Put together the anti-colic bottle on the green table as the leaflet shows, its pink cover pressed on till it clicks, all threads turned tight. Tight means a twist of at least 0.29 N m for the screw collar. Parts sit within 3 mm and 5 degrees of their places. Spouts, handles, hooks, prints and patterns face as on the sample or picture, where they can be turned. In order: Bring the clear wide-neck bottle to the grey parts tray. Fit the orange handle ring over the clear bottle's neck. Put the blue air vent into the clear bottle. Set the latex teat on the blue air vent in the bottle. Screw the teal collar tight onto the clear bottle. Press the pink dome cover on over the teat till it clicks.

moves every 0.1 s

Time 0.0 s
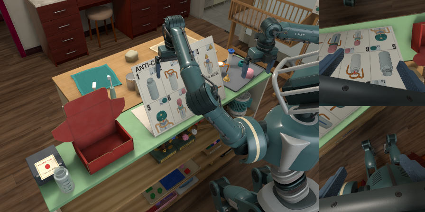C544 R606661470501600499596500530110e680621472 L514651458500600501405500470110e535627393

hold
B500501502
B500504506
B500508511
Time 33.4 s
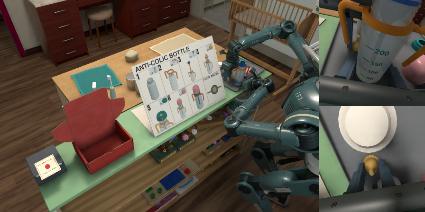C544 R602727548500600500573500569027e674655568 L616721546451537579585500553052e592723451

R500500500500500500497
hold
R500500500500500500496
hold
hold
hold
hold
L500500500500500500500
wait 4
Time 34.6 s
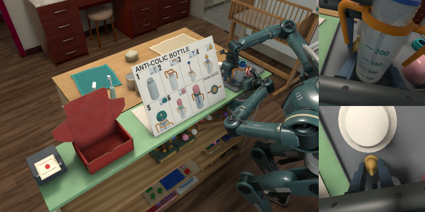C544 R602727548500600500573500569024e674655568 L616721546451537579585500553052e592723451

R500492500
R500482500
R500469500
R500458500
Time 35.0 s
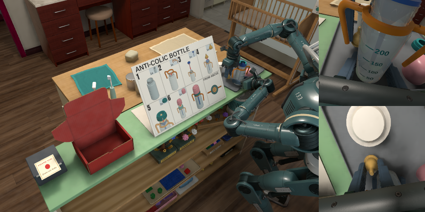C544 R602719549500600500573500569024e675653568 L616721546451537579585500553052e592723451

R501452500500501500500e505482491
R502450499500504500500e505480489
R506452496500513500500e508480489
R513456493500523500500e513479490
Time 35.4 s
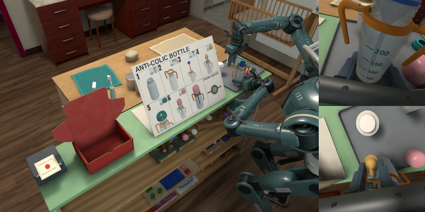C544 R604697548500600500579500561024e678644563 L616721546451537579585500553052e592723451

R524466489500528500500e522480494
R532477486500529500500e528482497
R528491488500521500500
R518501491500511499500
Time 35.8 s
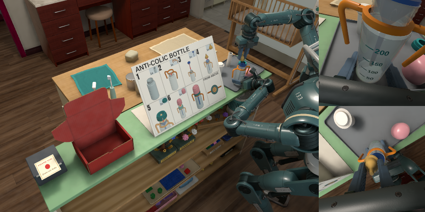C544 R615687543499600500596501527024e689637562 L616721546451537579585500553052e592723451

R509509496499504499500
R502513499499501500500
R500510500
hold
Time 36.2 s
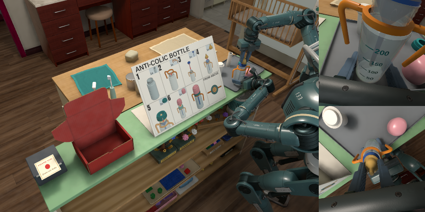C544 R618691542500600500597500523024e690638563 L616721546451537579585500553052e592723451

hold
hold
R499505500
R499509500
R500509501
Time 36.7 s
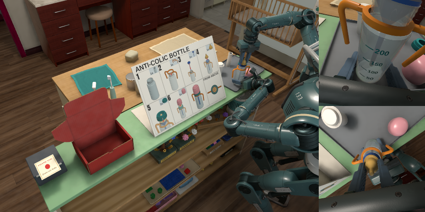C544 R617692542500600500597500523025e690638564 L616721546451537579585500553052e592723451

R500510501
hold
R500501499500500500509
hold
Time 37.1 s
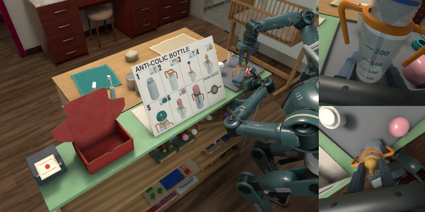C544 R618695542500600500597500523028e690639564 L616721546451537579585500553052e592723451

hold
hold
hold
R499500500500500500513
hold
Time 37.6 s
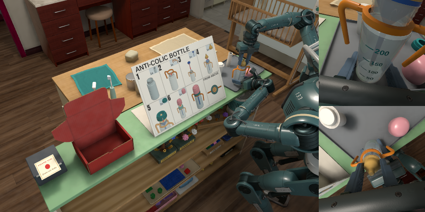C544 R617695542500600500597500523038e690639564 L616721546451537579585500553052e592723451

R500500500
hold
R500495500
R500487500e502494495
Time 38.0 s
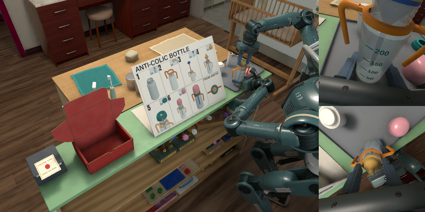C544 R617694542500600500597500523042e690639564 L616721546451537579585500553052e592723451

R500483500
R501483502
R502492508
R503504518
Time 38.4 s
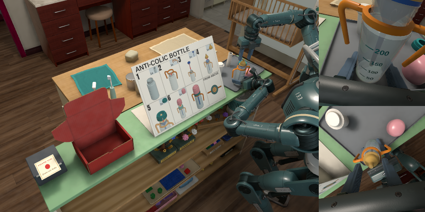C544 R618688543500600500597500523042e691637563 L616721546451537579585500553052e592723451

R505516529500500500530
R507525537
R509530541e513516515
R511530541e514521517
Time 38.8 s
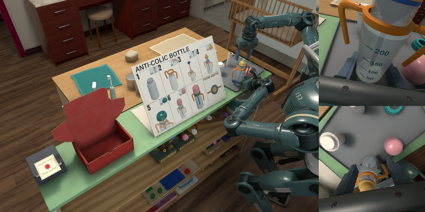C544 R621698558500600499597500523065e696644569 L616721546451537579585500553052e592723451

R515529541e517528520
R521529540
R524527537e524526515
R525525536e525527513
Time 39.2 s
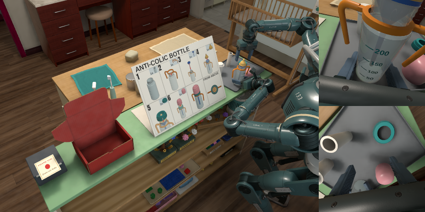C544 R629710576500600500597500523072e705656577 L616721546451537579585500553052e592723451

R522522531e520522509
R515516524
R507510515
R503505506
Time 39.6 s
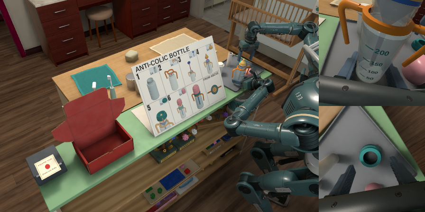C544 R636718587500600499597500523072e711663580 L616721546451537579585500553052e592723451

hold
hold
R499499500
R498502501
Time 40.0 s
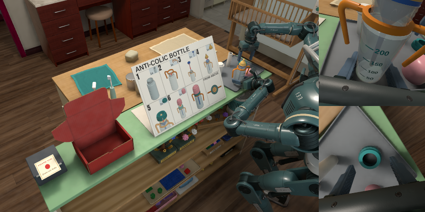C544 R636718587500600500597500523072e712663580 L616721546451537579585500553052e592723451

R496507502
R496513502
R498518501e498510503
R499517500e498513504
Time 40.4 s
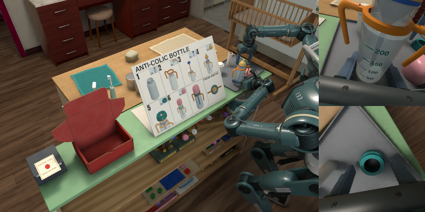C544 R635725588500600500597500523072e710666581 L616721546451537579585500553052e592723451

R500512500e501507502
R500506500e500503501
R500502500e500500500
hold
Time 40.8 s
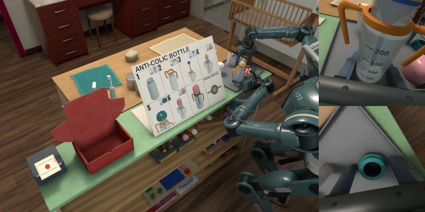C544 R635727588500600500597500523072e710668582 L616721546451537579585500553052e592723451

hold
R500500500500500500479
hold
hold
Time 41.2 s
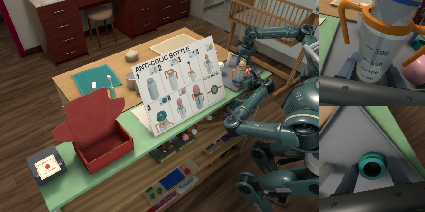C544 R635727588500600500597500523055e710668582 L616721546451537579585500553052e592723451

hold
hold
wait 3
R500494499
R499486496500498500500
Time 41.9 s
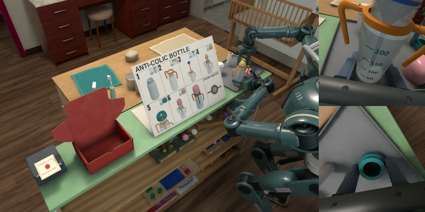C544 R635725588500600500597500523054e710667581 L616721546451537579585500553052e592723451

R495478489500492500500
R492474481500486500500
R491466475501478500500
R491460473500472500500
